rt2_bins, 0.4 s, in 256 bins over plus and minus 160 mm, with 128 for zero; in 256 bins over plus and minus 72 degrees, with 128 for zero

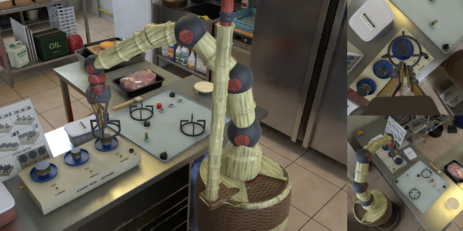R 491 387 1100, 0 -1 -100, -57 -82 1, 5. Camera -733 832 1960, 70 -46 -54, -55 -84 1

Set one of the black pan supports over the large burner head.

0 119 222 126 129 128 126 254
